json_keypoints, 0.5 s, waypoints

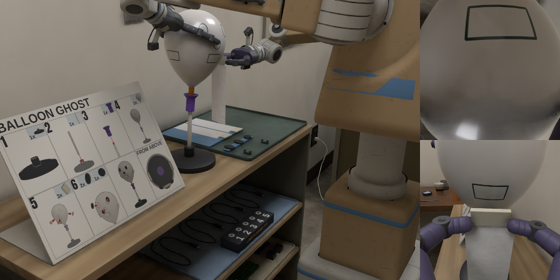R 526 -133 281, 16 99 0, 99 -16 0, 35, tips 0 -26 130, 0 26 131. L 543 -13 359, -1 -86 -52, 100 -2 0, 126, tips 0 91 135, 0 -91 136. Base. Camera -241 1013 560, 53 -77 -36, -82 -57 0
{"right": {"points": [506.4, -251.6, 281.4, 498.8, -128.8, 281.1, 553.2, -137.8, 281.1], "thumb": [0.0, -26.1, 130.3], "index": [0.0, 25.6, 130.8]}, "left": {"points": [544.6, 89.5, 421.2, 616.2, -14.5, 359.5, 470.1, -12.1, 359.0], "thumb": [0.0, 90.9, 135.4], "index": [0.0, -90.6, 135.7]}, "base": [0.0, 0.0, 0.000]}

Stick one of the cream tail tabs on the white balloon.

{"right": {"points": [505.0, -248.8, 281.7, 504.8, -127.1, 281.4, 544.6, -133.7, 281.4], "thumb": [0.0, -22.5, 128.7], "index": [0.0, 20.0, 128.3]}, "left": {"points": [544.7, 89.2, 420.7, 616.2, -14.8, 359.1, 470.1, -12.4, 358.7], "thumb": [0.0, 87.4, 137.7], "index": [0.0, -82.0, 140.5]}, "base": [0.0, 0.1, 0.000]}
